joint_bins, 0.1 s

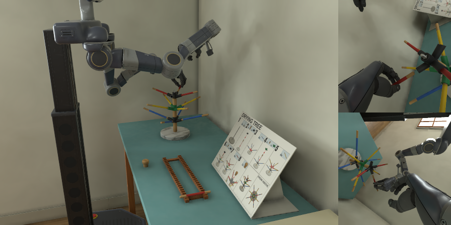R joints 0 84 -43 43 103 -97 -141, 561 106 481, 32 75 -58, -95 26 -19, 18, tips 15 30 125, 24 64 125, 7 63 126, -10 40 66, -21 39 59. L joints 74 31 -64 109 42 -66 -35, 522 287 286, 39 15 -91, -79 56 -25, 5, tips 15 -37 125, 24 -57 126, 6 -58 125, -10 -43 56, -22 -42 51. Torso joints 688. Base. Camera 158 -1484 718, 15 94 -32, 99 -17 -3

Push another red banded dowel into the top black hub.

128 128 128 128 128 128 128 48 128 128 128 128 128 128 128 128 128 128 128 128 128 128 128 129 126 127 130 125 128 129 0 128 128 128 128 128 128 128 128 128 128 128 128 128 128 128 128 128 128 128
